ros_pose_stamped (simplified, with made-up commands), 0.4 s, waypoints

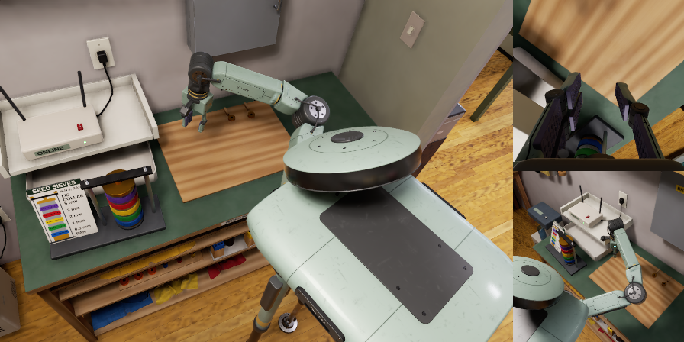R 704 -23 1017, 10 5 -99, -92 -39 -11, 42. Base. Camera -50 462 1975, 40 -44 -80, -64 -76 11
pose: {position: {x: 0.7044, y: -0.0230, z: 1.0173}, orientation: {x: -0.832, y: 0.552, z: -0.030, w: 0.049}}
gripper: {position: 0.0417}
base: {forward: 0.0000, left: 0.0000, turn_left: 0.000}

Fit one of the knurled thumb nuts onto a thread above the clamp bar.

pose: {position: {x: 0.7324, y: -0.1640, z: 0.9615}, orientation: {x: -0.911, y: 0.413, z: -0.006, w: 0.011}}
base: {forward: -0.0001, left: 0.0001, turn_left: 0.000}
